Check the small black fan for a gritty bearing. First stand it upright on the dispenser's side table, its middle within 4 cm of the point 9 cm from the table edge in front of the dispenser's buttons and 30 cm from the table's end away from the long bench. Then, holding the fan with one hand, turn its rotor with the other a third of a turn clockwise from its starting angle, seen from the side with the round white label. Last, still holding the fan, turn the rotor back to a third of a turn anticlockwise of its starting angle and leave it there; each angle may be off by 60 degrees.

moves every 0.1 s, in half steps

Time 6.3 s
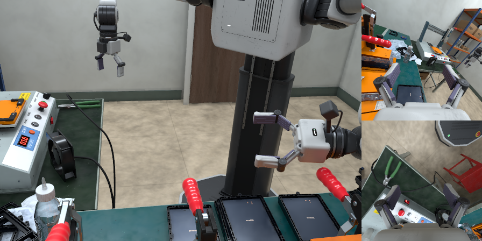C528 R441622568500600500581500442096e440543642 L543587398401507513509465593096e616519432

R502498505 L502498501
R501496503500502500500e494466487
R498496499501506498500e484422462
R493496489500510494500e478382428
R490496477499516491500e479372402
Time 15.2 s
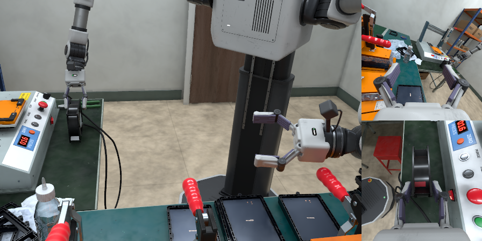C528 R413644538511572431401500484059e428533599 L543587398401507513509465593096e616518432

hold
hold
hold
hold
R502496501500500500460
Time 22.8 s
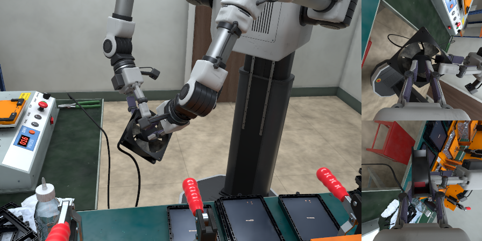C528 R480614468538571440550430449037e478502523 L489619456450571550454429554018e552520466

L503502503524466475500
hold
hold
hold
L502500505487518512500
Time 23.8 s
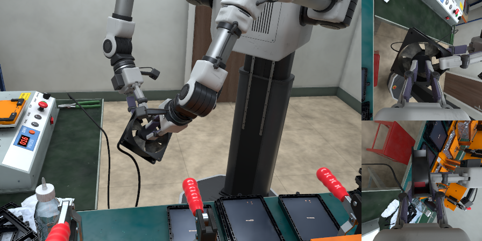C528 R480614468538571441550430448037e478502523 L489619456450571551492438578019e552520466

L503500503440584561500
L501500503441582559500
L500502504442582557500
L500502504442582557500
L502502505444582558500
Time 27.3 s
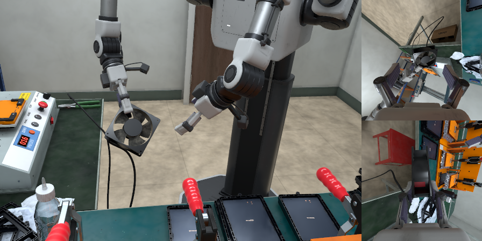C528 R467618481535567435514427433037e458505537 L513604451450570550460533414096e567501461

R452510552510532474500
R452510554509532476500 L504498501
R452510554509534476500
R453512555509534476500
R454512553509534476500
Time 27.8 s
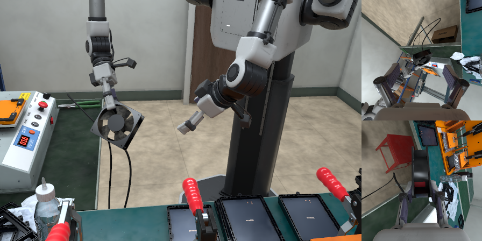C528 R455621494530566431479434428037e444510554 L513603450450571551460533415096e568500460

R452512552507534475500
R452510552507534475500
R452510552510532474500
R454510553510532474500
R454510553509532476500
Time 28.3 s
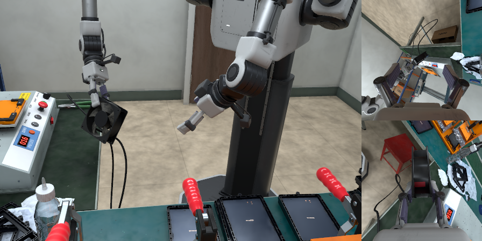C528 R443625507525566429447449433037e435515573 L513603450451571551460533415096e568500460

R454510553509534476500
R452510552509534476500
R452510552509534476500
R452510552509534476500
R452510552509534476500
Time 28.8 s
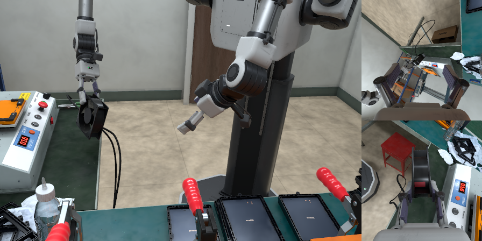C528 R430629520519568429421468448037e431520591 L513603450451571551460533415096e568501460

R452510552507534475500
R452510552509532476500
R453510555509532476500
R454510553509532478500
R459516546508530479500
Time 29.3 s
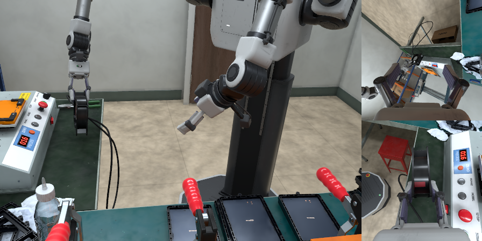C528 R419633533514570430405490471037e430526605 L513603450451571551460533415096e568501460

R466522538506524483500
R477530526504516489500
R488534515503510493500
R497532507
R501526503500502500500
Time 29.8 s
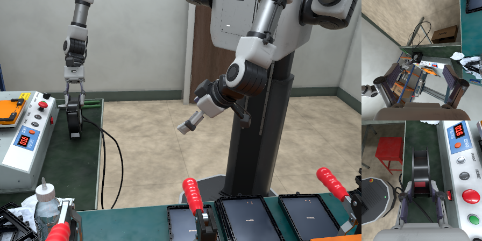C528 R413641538512572432401501484037e429531602 L513604450451571551460533415096e568501460

R504516501
R506506502
R504502501
hold
hold
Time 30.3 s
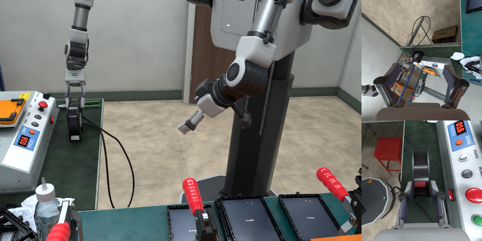C528 R413644539511571430401500484037e428533600 L513603451451571551460533415096e568501460

hold
hold
hold
hold
L503500499
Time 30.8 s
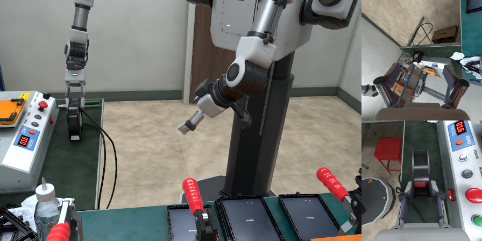C528 R413644539511571431401500484037e428533600 L513603451451571551460533415096e568501460

hold
hold
hold
hold
hold
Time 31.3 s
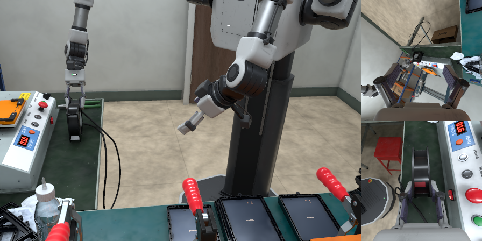C528 R413644539511571431401500484037e428533600 L513604450451571551460533415096e568501460

hold
hold
R502496501498500499500
hold
hold
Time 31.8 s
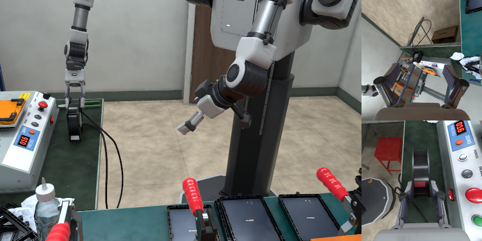C528 R413644539512571430401500484037e428533600 L513604450451571551460533415096e568501460

hold
R504494500
R504494501498500499500
hold
hold
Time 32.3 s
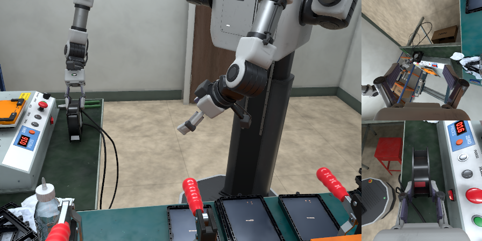C528 R413644539512571430401500484037e428533600 L513604450451571551460533415096e568501460

hold
R504494501498500499530
R504496501500500500500
hold
hold
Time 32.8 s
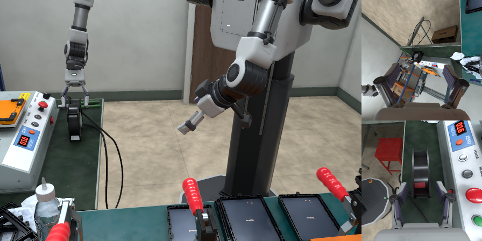C528 R413644539512571430401500484067e428533600 L513604450451571551460533415096e568501460

R502498501500500500529
R500494504502500501500
R501490509504500501500
R500476522504498501500
R499460536502496501500
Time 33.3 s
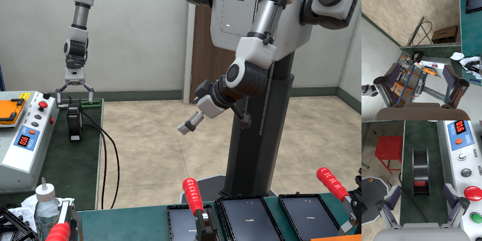C528 R412642540512572432401500483096e429532604 L513604450451571551460533415096e568501460

R497448548500488500500
R495444552498480499500
R496444550500474500500
R497448548502470501500
R500458540502474501500
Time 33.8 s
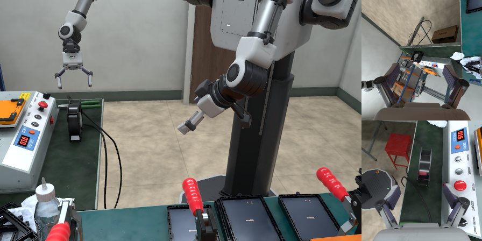C528 R411630552522572434405499468096e434533629 L513604450451571551460533415096e568501460

R501470530501480498500
R504482519501488498500
R505488510
hold
hold
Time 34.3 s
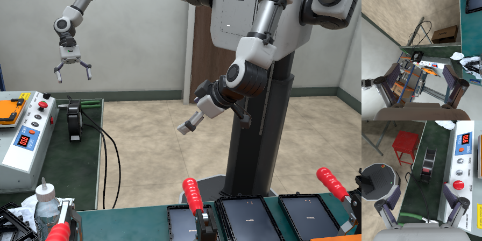C528 R410627555529572437409500459096e436535633 L513604450451571551460533415096e568501460

hold
hold
hold
R507494503
hold
R507494503
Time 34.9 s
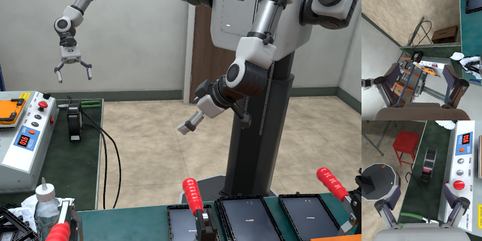C528 R410627556529572437409500459096e436535633 L513604450451571551460533415096e568501460

hold
hold
hold
hold
hold
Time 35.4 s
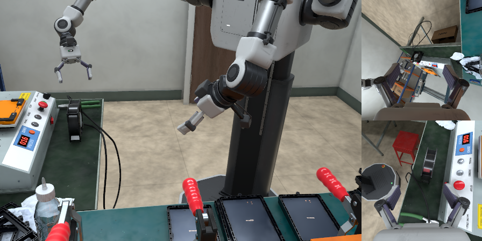C528 R410626555529572437409500459096e436536634 L513604450451571551460533415096e568501460

hold
hold
hold
hold
hold
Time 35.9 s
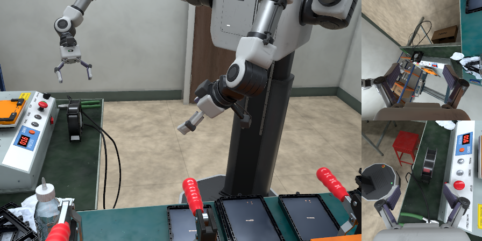C528 R410626555529572437409500459096e436536634 L513604450451571551460533415096e568501460

done
